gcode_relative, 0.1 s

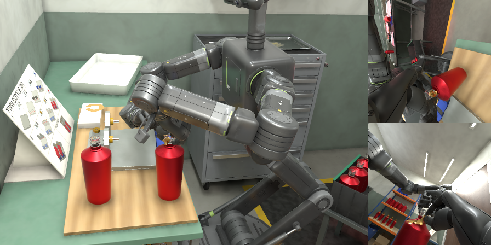R 380 230 215, -30 90 -31, -5 32 95, 0, tips 15 39 124, 16 52 125, 7 44 72, -10 41 64, -21 40 57. L 379 291 225, 11 -67 -74, 91 -22 34, 12, tips 15 -27 124, 15 -66 126, 6 -44 74, -10 -40 66, -21 -39 60. Base. Camera 554 1194 762, -21 -86 -46, -98 21 5

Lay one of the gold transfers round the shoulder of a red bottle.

T1 G91 G1 X1.0 Y2.8 Z-0.5 A-0.6 B-0.3 C-0.9 S0.0
T2 G91 G1 X-0.8 Y2.2 Z0.8
